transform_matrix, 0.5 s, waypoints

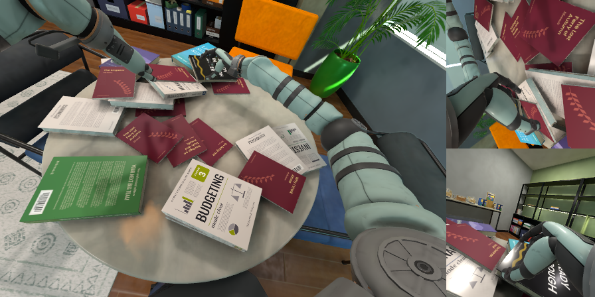R 784 -233 823, 38 61 -70, 87 1 49, 41, tips 13 3 104, 13 76 105, 5 37 63. L 710 -25 872, 69 -16 -71, 53 77 35, 41, tips 13 -3 104, 13 -76 105, 5 -36 62. Base. Head -24 35. Camera 277 -37 1133, 46 -34 -82, -38 -91 16
right matrix: -0.302 0.874 0.382 0.784 0.796 0.010 0.606 -0.233 0.525 0.487 -0.698 0.823; gripper: 0.041; thumb: 0.013 0.003 0.104; index: 0.013 0.076 0.105; middle: 0.005 0.037 0.063
left matrix: -0.490 0.534 0.689 0.710 0.617 0.771 -0.159 -0.025 -0.616 0.347 -0.707 0.872; gripper: 0.041; thumb: 0.013 -0.003 0.104; index: 0.013 -0.076 0.105; middle: 0.005 -0.036 0.062
base: 0.000 0.000 0.000
head: -0.426 0.612

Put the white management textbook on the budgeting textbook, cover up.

right matrix: -0.302 0.873 0.382 0.784 0.796 0.011 0.605 -0.231 0.525 0.487 -0.698 0.812
left matrix: -0.486 0.541 0.686 0.712 0.622 0.766 -0.164 -0.024 -0.615 0.347 -0.708 0.854; index: 0.013 -0.077 0.105; middle: 0.005 -0.036 0.063
head: -0.424 0.611
